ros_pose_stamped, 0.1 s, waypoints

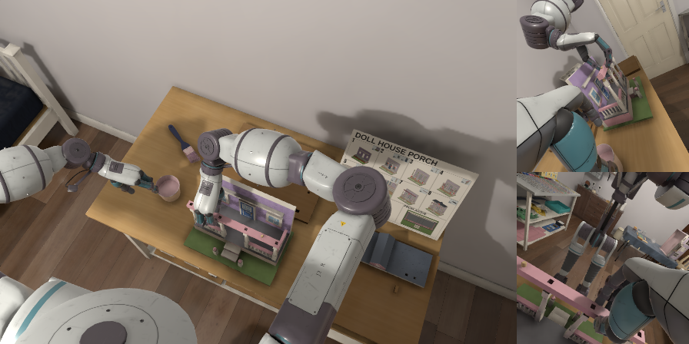R 467 74 237, -4 -4 -100, -99 10 4, 14, tips 21 41 152, 33 75 155, 9 75 154. L 490 348 174, 6 -25 -97, -22 94 -26, 46, tips 21 -12 153, 21 -103 154, 9 -54 93. Base. Camera 79 -208 1441, 42 15 -89, 32 -95 0
right_pose: {position: {x: 0.4667, y: 0.0742, z: 0.2374}, orientation: {x: 0.671, y: -0.741, z: -0.001, w: 0.028}}
right_gripper: {position: 0.0143}
right_thumb: {thumb_x: 0.0214, thumb_y: 0.0405, thumb_z: 0.1524}
right_index: {index_x: 0.0333, index_y: 0.0753, index_z: 0.1547}
right_middle: {middle_x: 0.0088, middle_y: 0.0752, middle_z: 0.1541}
left_pose: {position: {x: 0.4898, y: 0.3479, z: 0.1742}, orientation: {x: -0.116, y: 0.985, z: -0.128, w: 0.016}}
left_gripper: {position: 0.0459}
left_thumb: {thumb_x: 0.0211, thumb_y: -0.0123, thumb_z: 0.1530}
left_index: {index_x: 0.0213, index_y: -0.1032, index_z: 0.1545}
left_middle: {middle_x: 0.0087, middle_y: -0.0539, middle_z: 0.0931}
base: {forward: 0.0000, left: 0.0000, turn_left: 0.000}

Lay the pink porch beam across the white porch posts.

right_pose: {position: {x: 0.4667, y: 0.0742, z: 0.2354}, orientation: {x: 0.671, y: -0.741, z: -0.002, w: 0.027}}
right_gripper: {position: 0.0001}
right_thumb: {thumb_x: 0.0224, thumb_y: 0.0615, thumb_z: 0.1464}
right_index: {index_x: 0.0320, index_y: 0.0638, index_z: 0.1510}
right_middle: {middle_x: 0.0081, middle_y: 0.0652, middle_z: 0.1502}
left_pose: {position: {x: 0.4890, y: 0.3474, z: 0.1736}, orientation: {x: -0.113, y: 0.985, z: -0.128, w: 0.017}}
left_gripper: {position: 0.0461}
left_index: {index_x: 0.0213, index_y: -0.1036, index_z: 0.1544}
left_middle: {middle_x: 0.0088, middle_y: -0.0540, middle_z: 0.0923}
base: {forward: 0.0001, left: 0.0000, turn_left: -0.001}
